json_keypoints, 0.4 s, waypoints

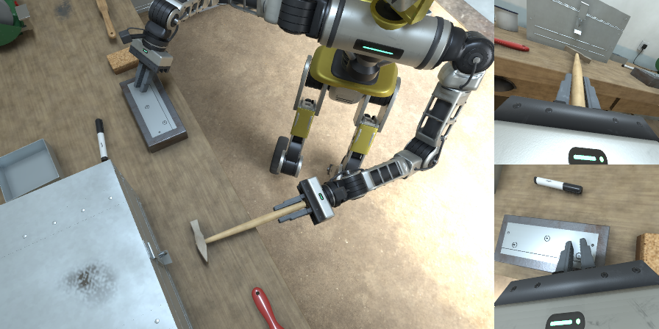R 300 -591 58, 55 -27 -79, -42 -91 1, 14. L 531 -118 16, 62 -78 0, -78 -62 8, 20. Camera 803 -144 821, -42 -10 -90, -29 96 3
{"right": {"points": [233.1, -559.3, 152.7, 306.7, -575.7, 57.9, 292.4, -606.6, 58.2]}, "left": {"points": [456.7, -24.0, 16.1, 515.7, -130.3, 17.9, 546.9, -105.6, 14.8]}}

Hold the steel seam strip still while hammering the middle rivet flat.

{"right": {"points": [235.6, -561.5, 138.7, 306.1, -575.9, 41.2, 291.7, -607.0, 41.4]}, "left": {"points": [460.9, -24.8, 30.5, 524.5, -127.1, 29.4, 540.1, -115.5, 33.8]}}
